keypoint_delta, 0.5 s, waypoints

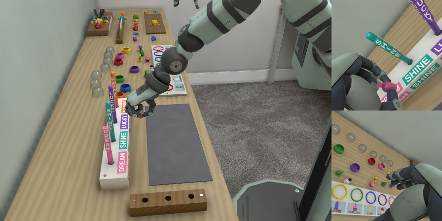R 83 269 1216, 0 100 0, -89 0 46, 81, tips 13 -10 103, 18 89 104, 3 90 105, -11 90 102. L -79 461 674, 0 100 1, 99 0 12, 4, tips 14 -26 90, 16 -49 92, 5 -37 54, -8 -35 49. Base. Camera 600, -1 54 84, 100 1 0

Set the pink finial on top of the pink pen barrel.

R500500500500500500500500500 L427463430495500500505500495t500496499i501504498m500500500r500500500 B500500500
